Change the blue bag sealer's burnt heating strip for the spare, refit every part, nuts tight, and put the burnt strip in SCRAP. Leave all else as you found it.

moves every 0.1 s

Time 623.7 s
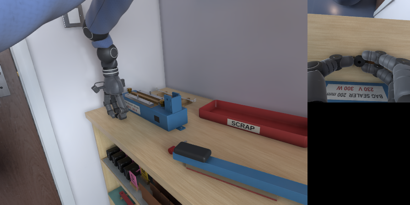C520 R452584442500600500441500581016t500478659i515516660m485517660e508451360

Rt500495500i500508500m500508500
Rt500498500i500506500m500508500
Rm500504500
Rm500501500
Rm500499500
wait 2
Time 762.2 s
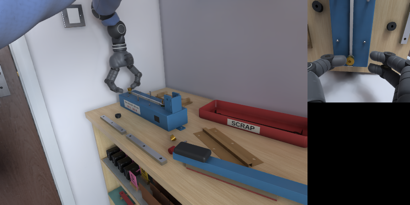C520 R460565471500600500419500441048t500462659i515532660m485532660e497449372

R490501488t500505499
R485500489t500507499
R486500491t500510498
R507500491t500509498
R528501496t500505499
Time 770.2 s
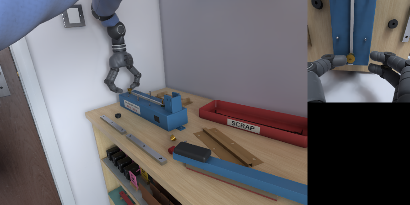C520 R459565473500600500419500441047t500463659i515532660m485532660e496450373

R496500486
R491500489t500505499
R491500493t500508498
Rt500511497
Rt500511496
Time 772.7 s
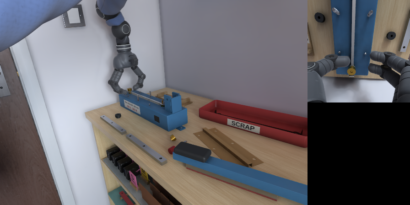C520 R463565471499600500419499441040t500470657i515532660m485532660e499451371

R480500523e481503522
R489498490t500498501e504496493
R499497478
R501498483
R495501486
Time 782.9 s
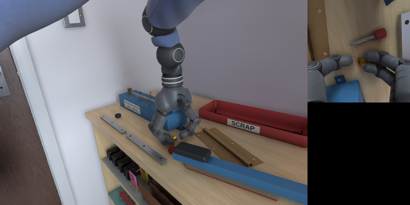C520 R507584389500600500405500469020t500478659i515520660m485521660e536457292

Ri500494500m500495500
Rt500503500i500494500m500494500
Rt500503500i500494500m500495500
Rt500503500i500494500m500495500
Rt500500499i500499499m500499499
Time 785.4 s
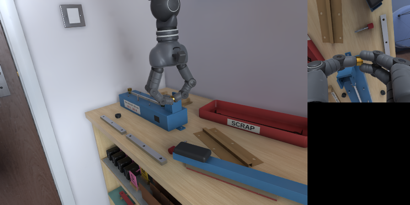C520 R506552395500600500404500470004t500485659i515511660m485512660e527439291

R492485547500503500500e492492543
R491497550500503500500e494499549
R491505549500504500500e496505548
R493515543500504499500e499512544
R494524535501503499500e502517537
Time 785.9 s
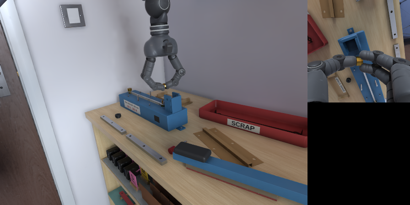C520 R501552420500600499403499477004t500485659i515511660m485512660e522438317

R496529520e506518523
R498527507
R499516500
hold
hold
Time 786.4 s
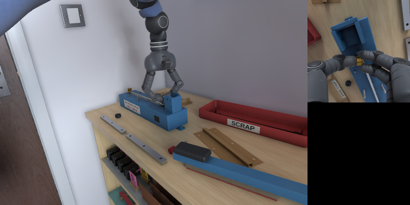C520 R501563426500600500402500478004t500485659i515511660m485512660e524444323

hold
R498500501
R498502501
R498504500
R498505500
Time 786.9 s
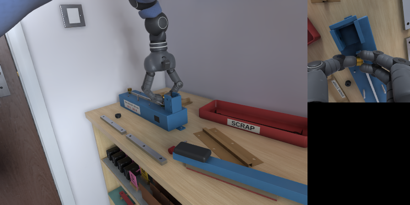C520 R500564426500600500402500478004t500485659i515510660m485512660e524445324

R498507500
R498508500
Rt500504498i500500502
R498507499
hold
Ri500499502m500498499
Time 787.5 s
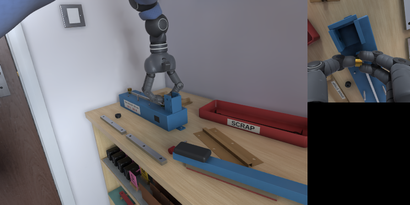C520 R500565426500600500402500478004t500484658i515509657m485511659e524446324

Rt500503499
R498506499t500501500i500500501m500499500
Rt500499500i500501500m500501500
Rt500498500i500502501m500503501
Rt500497500i500504502m500504501
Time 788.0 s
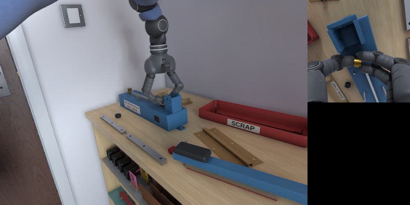C520 R500565426500600500402500478007t500481658i515509654m485512660e524446325

Rt500497500i500506503m500505500
Rt500488501i500518505m500514500
Rt500481501i500524507m500518500
Rt500486502i500530508
Rt500495500i500516503
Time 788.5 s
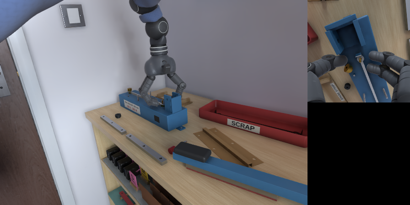C520 R500567426500600500402500478046t500463660i515534660m485530660e525447324

R498498501500498500500t500501500i500504500
R498496500500489500500t500502499i500497499
R498495501500479500500t500502499i500496500m500501500e495493501
R499495504500474500500e493492504
R500496509500475500500e494494508
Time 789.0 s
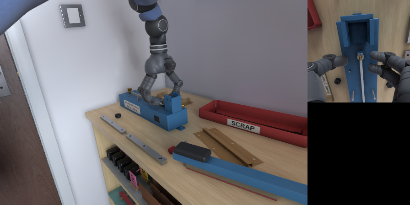C520 R500565427500600500414499449044t500466659i515533660m485532660e523444325

R504497512500484500500
R505498513
R502499513
R498499512
R500499511
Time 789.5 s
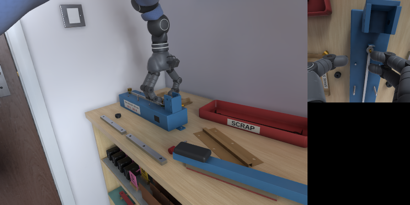C520 R501565434499600499419499441044t500466659i515533660m485532660e520443331

R504499510
R508499509
R506499510
R484499511
R466499506
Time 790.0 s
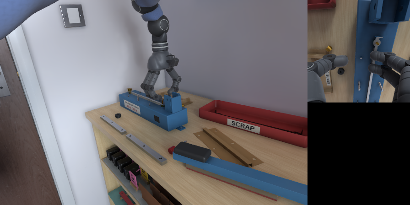C520 R499565439499600499419499441044t500466659i515533660m485532660e519444336

R482499477e505496482
R510499451e514496455
R518498470
R510499507
R500500523
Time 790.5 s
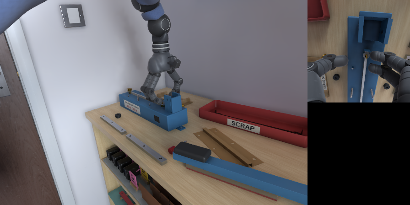C520 R502565431499600500419499441044t500466659i515533660m485532660e521443328

R496499518
R500498510
R505498508
R508499509
R506499510
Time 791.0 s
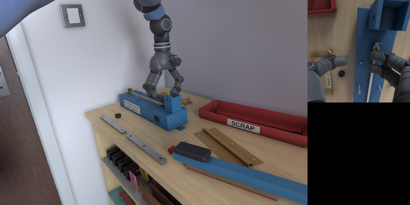C520 R503565437499600500419499441044t500466659i515533660m485532660e520444333

R485499511
R467499507
R482499477e505497483
R509499451e515496455
R517498470
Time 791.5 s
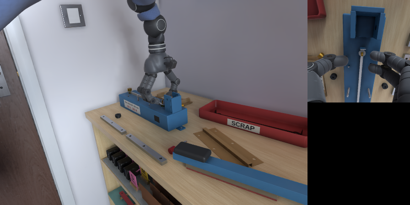C520 R500565427500600500419500441044t500466659i515533660m485532660e521442327

R511499506
R501500522
R496499518
R499498511
R505498508
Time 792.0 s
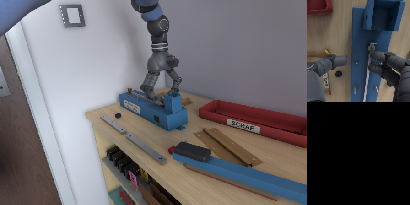C520 R502565435499600499419499441044t500466659i515533660m485532660e520444332

R509499509
R506499510
R484500511
R467499507e494498511
R483498477
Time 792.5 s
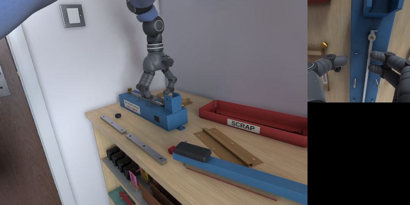C520 R496565438500600499419499441044t500466659i515533660m485532660e518444337

R509498451
R518499470
R511499506
R500500522
R496499518
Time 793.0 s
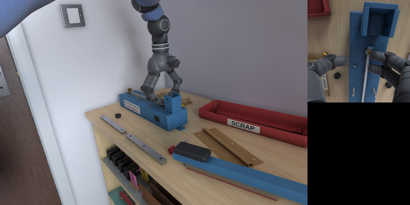C520 R501565433499600499419499441044t500466659i515533660m485532660e521444330

R500498511e496500510
R504499507
R503499505
hold
hold
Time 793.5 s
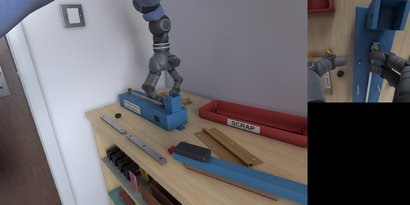C520 R503565436499600499419499441044t500466659i515533660m485532660e520444333

hold
R504498504
R504498508
R485499511
R467499507
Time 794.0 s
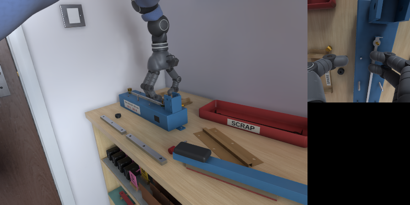C520 R499565439499600500419499441044t500466659i515533660m485532660e519444336

R483499477e506498483
R509499451e516497454
R517498470
R511499506
R501500522
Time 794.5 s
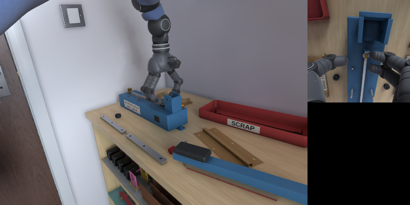C520 R502565431499600500419499441044t500466659i515533660m485532660e522443327

R496499518
R499498511
R505498508
R509499509
R506500510
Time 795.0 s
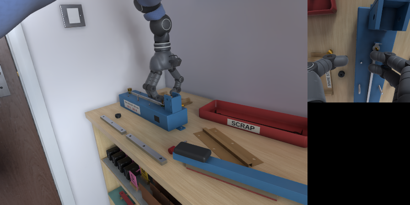C520 R504565437499600499419499441044t500466659i515533660m485532660e520444333

R484500511
R467498507e494498511
R483498477e504496483
R509498451e516498454
R518499470
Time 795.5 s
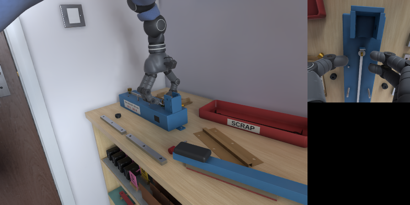C520 R500565427500600500419500441044t500466659i515533660m485532660e521443327

R511499506
R501500522
R496499518
R499498511
R505498508
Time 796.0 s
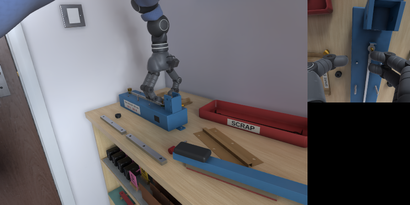C520 R502565435499600499419499441044t500466659i515533660m485532660e520444332

R509499509
R506500510
R484500511
R467498507e494498511
R483498477e504495483
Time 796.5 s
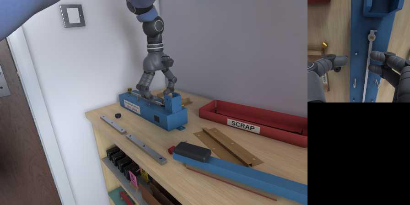C520 R496565438500600499419499441044t500466659i515533660m485532660e518444337

R509498451e516498454
R517499470e513503471
R511500506e501504506
R501500522
R496499518
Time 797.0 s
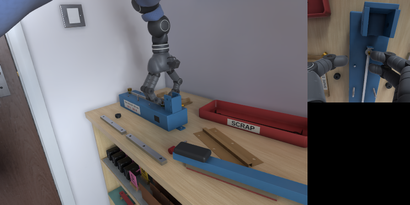C520 R501565433499600499419499441044t500466659i515533660m485532660e521444330

R499498511
R505498508
R509499508
R506499510
R485500512
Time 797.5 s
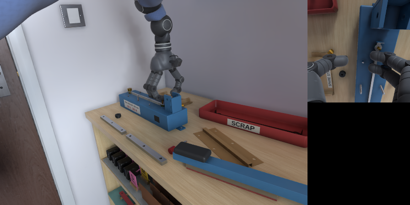C520 R503565438499600499419499441044t500466659i515533660m485532660e520445334

R467499507
R482498477e505497482
R509498451e515497454
R517498470
R511499506
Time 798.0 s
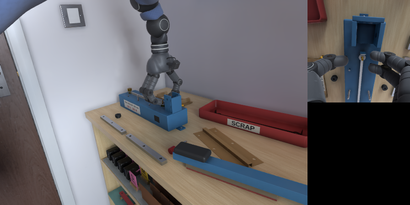C520 R502565428499600501419500441044t500466659i515533660m485532660e523443325

R501500522
R497500518
R500498511
R504498507
R503499504
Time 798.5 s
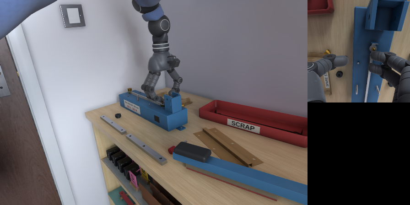C520 R502565436499600500419499441044t500466659i515534660m485532660e520444332

hold
hold
R499499500
R500499501i500498500
R504499504
R504499508
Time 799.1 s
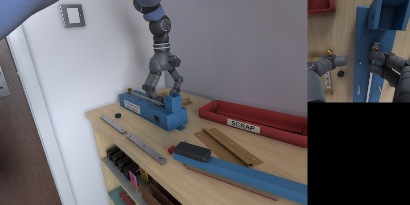C520 R503565437499600500419499441043t500466659i515532660m485532660e520445333

R484499511i500501500
R467499507i500501500e494498512
R483498477e504496483
R509498451e516498454
R517499470
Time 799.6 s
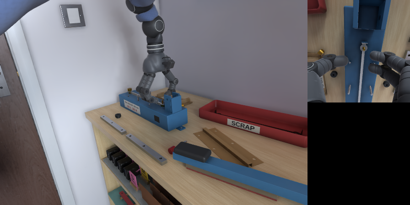C520 R499565429500600500419500441044t500466659i515532660m485533660e522443327

R511499506
R501500522
R496499518
R499498511
R505498508
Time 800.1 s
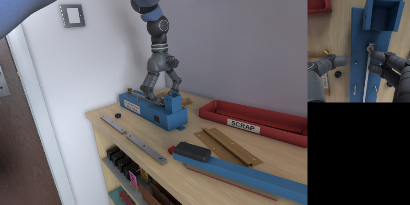C520 R501565435500600499419499441044t500466659i515533660m485532660e520444332

R509499509
R506499510
R485500511
R467498507e494498511
R482498477e505496483
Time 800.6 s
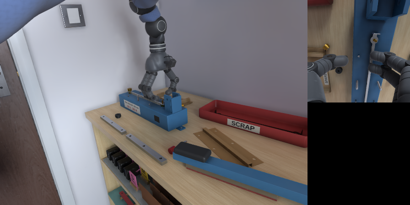C520 R497565439499600499419499441044t500466659i515533660m485532660e518445337

R509498451e516497454
R518499470
R511499506
R500500522
R496499518
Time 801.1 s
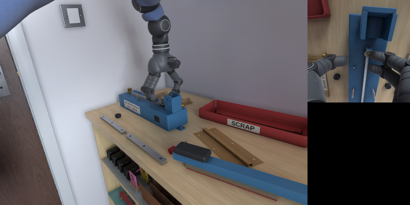C520 R501565432499600500419499441044t500466659i515533660m485532660e521444330

R500498511
R504498508
R503499505
hold
hold
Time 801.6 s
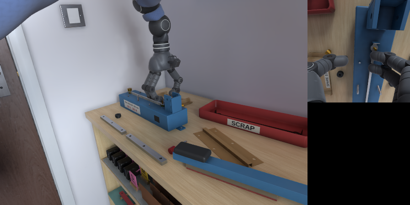C520 R502565436499600499419499441044t500466659i515533660m485532660e520445333

hold
R504499504
R505499508
R485499511
R467498507
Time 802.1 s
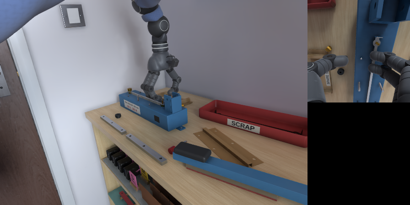C520 R499565440499600500419499441044t500466659i515533660m485533660e519445336

R483498477e505496483
R509498451e515496454
R517498470
R511500506
R501500522
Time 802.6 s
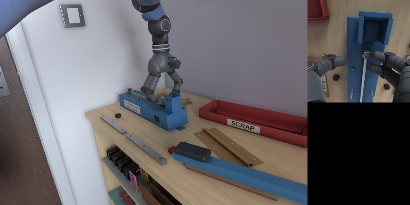C520 R502565431499600500419499441044t500466659i515533660m485532660e522444328

R496499518
R499498511
R504499508
R504499505
hold
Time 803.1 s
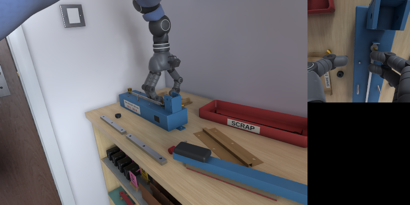C520 R503565436499600499419499441044t500466659i515533660m485533660e520445333

hold
hold
R503499503
R504499508
R485499511
R467498507e494498512
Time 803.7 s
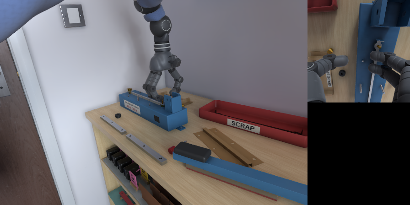C520 R501565439499600500419499441044t500466659i515533660m485533660e519445336

R483498477e504496483
R509498452e516498454
R517499470
R511499506
R501500522
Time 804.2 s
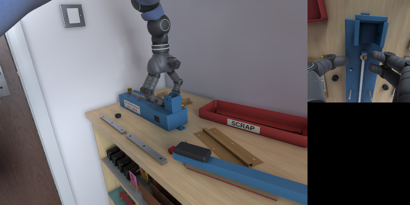C520 R502565429499600500419500441044t500466659i515533660m485533660e522444327

R496499518
R500498511
R504498508
R503499505
hold
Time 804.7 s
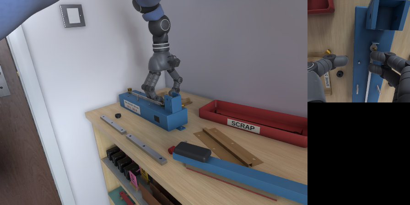C520 R502565436499600500419499441044t500466659i515533660m485533660e520445333

hold
hold
R504499504
R505499508
R485499511
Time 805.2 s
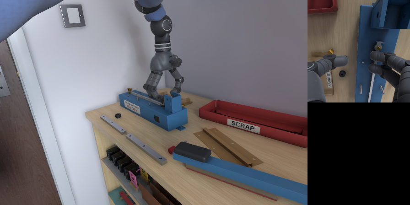C520 R503565438499600500419499441044t500466659i515533660m485532660e520445334

R467498507e494498512
R483498477e504496483
R509498451e516498454
R517499470
R511499507
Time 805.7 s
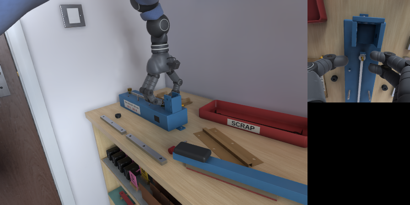C520 R502565428499600501419500441044t500466659i515533660m485533660e523444325

R501500522
R496499518
R499498511
R504499507
R504499504
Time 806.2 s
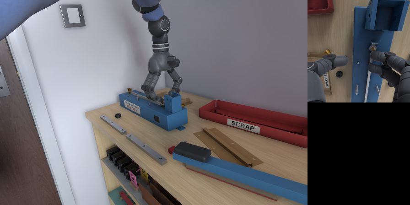C520 R502565436499600500419499441044t500466659i515534660m485533660e521445332

R501499502
hold
Ri500499500
R500499500i500499500
R504499504
R504499508
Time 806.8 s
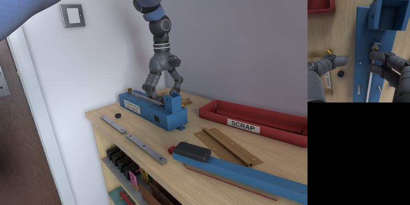C520 R503565437499600500419499441044t500466659i515532660m485533660e520445333

R484499511
R467498507e494498512
R483498477e504496483
R509498451e516498454
R517499470
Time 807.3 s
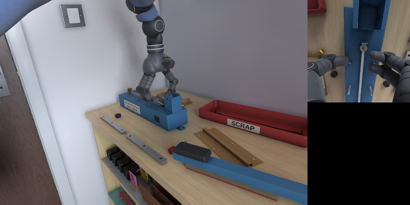C520 R499565429500600500419500441044t500466659i515532660m485533660e522444327

R511499507
R501500523
R496499518
R499498510i500499500
R504499507
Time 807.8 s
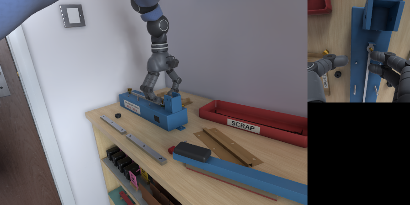C520 R501565435500600499419499441044t500466659i515533660m485533660e521445332

R504499505
hold
hold
hold
R503499504
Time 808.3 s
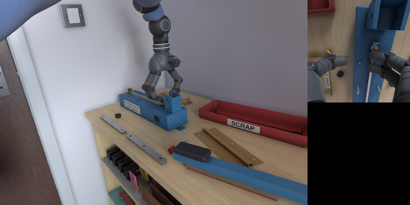C520 R502565436499600500419499441044t500466659i515532660m485533660e521445333

R504499508
R485499511
R468498507e494498512
R483498477e505496483
R509498451e516498454
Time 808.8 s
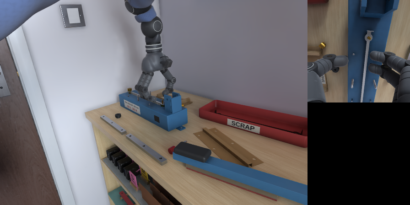C520 R497565435500600499419500441044t500466659i515532660m485533660e520444333

R517499470
R510499507
R501500523
R497499518
R500498510
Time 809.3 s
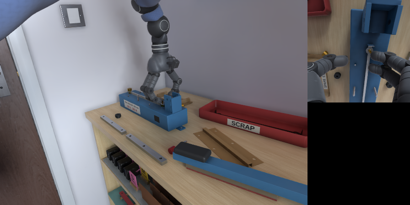C520 R501565434499600499419499441044t500466659i515533660m485533660e521445331

R504499507
R503499505
R501499502
hold
hold
